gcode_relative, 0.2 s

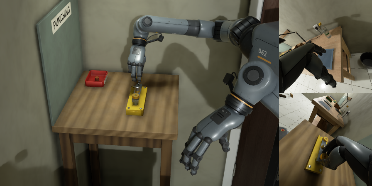R 318 -566 97, 0 0 -100, 68 73 0, 20, tips 17 29 123, 25 65 124, 6 65 125, -14 43 56. L 483 147 254, 0 0 -100, -100 0 0, 96, tips 17 13 122, 29 -106 123, 6 -107 125, -18 -107 121. Base. Camera 931 685 822, -38 -78 -50, -90 44 0

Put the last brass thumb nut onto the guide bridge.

T1 G91 G1 X2.4 Y3.4 Z-0.6 A0.0 B0.0 C0.0 S4.1
